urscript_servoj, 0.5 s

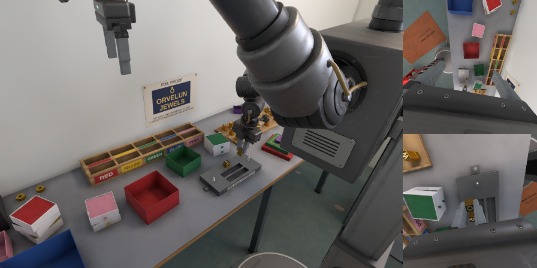R joints 83 1 -119 112 -68 -22 -68, 376 -52 88, 9 0 -100, -99 4 -9, 17. L joints 158 40 -144 104 -79 44 -151, 447 402 527, 0 0 -100, 96 -27 0, 110. Torso joints 844. Base. Camera -70 665 703, 57 -60 -55, -70 -71 4
servoj([1.4528, 0.0253, -2.0692, 1.9613, -1.1791, -0.3799, -1.1832]) # right
rq_move(216) # right
servoj([2.7496, 0.6903, -2.5088, 1.8197, -1.3762, 0.7761, -2.6294]) # left
rq_move(0) # left
set_torso([0.844])
set_base([0.000, 0.000, 0.0000])

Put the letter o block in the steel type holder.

servoj([1.3867, -0.0732, -2.0915, 1.8998, -1.1909, -0.4229, -1.0950]) # right
rq_move(255) # right
servoj([2.7516, 0.6922, -2.5100, 1.8197, -1.3772, 0.7763, -2.6321]) # left
set_base([0.000, 0.000, -0.0002])
